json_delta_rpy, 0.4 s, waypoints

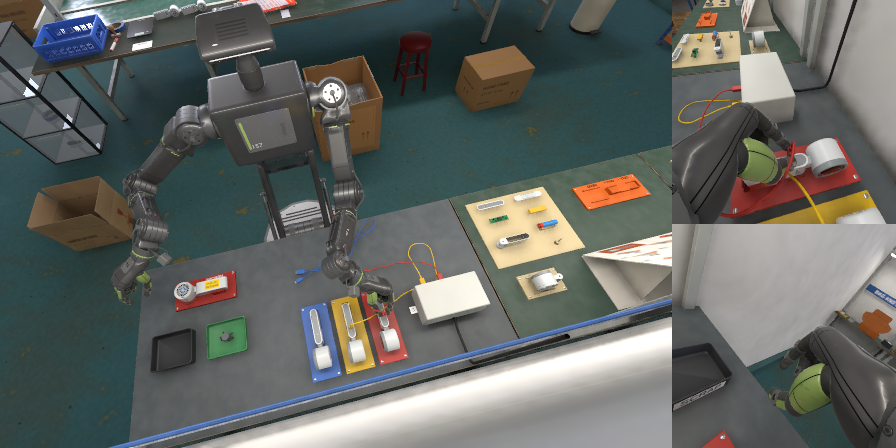R 454 -498 167, 33 -22 -92, 48 -80 36, 16, tips 15 25 124, 15 69 125, 6 43 74, -10 40 66, -22 40 59. L 667 209 97, 59 0 -81, 5 -100 3, 1, tips 15 -36 124, 16 -59 126, 7 -45 64, -10 -43 57, -22 -42 51. Base. Camera 865 85 1043, -49 5 -87, 24 97 -7

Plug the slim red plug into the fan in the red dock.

{"right": {"position": {"x": 0.3, "y": 0.2, "z": 0.0}, "rotation": {"roll": 0.0, "pitch": -0.1, "yaw": 0.0}, "thumb": {"thumb_x": 0.2, "thumb_y": 0.0, "thumb_z": -0.2}, "index": {"index_x": -0.2, "index_y": -0.2, "index_z": -0.1}, "middle": {"middle_x": -0.2, "middle_y": 0.3, "middle_z": 0.0}, "ring": {"ring_x": 0.0, "ring_y": -0.1, "ring_z": 0.0}, "little": {"little_x": 0.2, "little_y": 0.0, "little_z": 0.1}}, "left": {"position": {"x": 0.5, "y": -0.6, "z": -10.1}, "rotation": {"roll": 0.0, "pitch": -0.2, "yaw": -0.1}, "grip": 0.00, "thumb": {"thumb_x": 1.1, "thumb_y": -8.7, "thumb_z": -2.8}, "index": {"index_x": 1.5, "index_y": 9.8, "index_z": -2.9}, "middle": {"middle_x": 0.0, "middle_y": -0.1, "middle_z": 0.1}, "ring": {"ring_x": -0.1, "ring_y": -0.2, "ring_z": 0.0}, "little": {"little_x": 0.6, "little_y": 0.8, "little_z": 0.5}}, "base": {"forward": -0.1, "left": 0.1, "turn_left": 0.0}}
